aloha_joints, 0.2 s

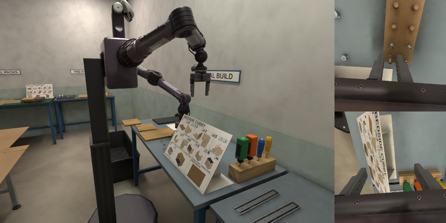R joints 130 56 -127 112 -80 18 50, 446 -291 412, 0 0 -100, 100 0 0, 90. L joints 61 -17 -108 36 -63 -9 56, 451 -100 70, 0 1 -100, 100 0 0, 22. Torso joints 925. Base. Camera -141 -1109 556, 41 88 -24, 91 -42 0
[1.073, -0.303, -1.890, 0.631, -1.098, -0.163, 0.972, 0.20, 2.275, 0.986, -2.214, 1.955, -1.403, 0.321, 0.877, 0.82, 0.925, 0.000, 0.000, 0.000]

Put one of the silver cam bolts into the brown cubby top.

[1.074, -0.304, -1.890, 0.630, -1.099, -0.163, 0.973, 0.00, 2.275, 0.986, -2.214, 1.955, -1.403, 0.321, 0.877, 0.82, 0.925, 0.000, 0.000, 0.000]
